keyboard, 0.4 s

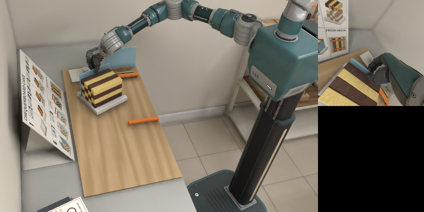R -196 978 1250, 1 100 2, -71 0 70, 2, tips 15 39 125, 23 56 125, 7 55 125, -10 41 58, -21 41 53. Base. Camera 1128, 7 68 73, 100 -10 0

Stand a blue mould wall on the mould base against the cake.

> r2 w1 x2
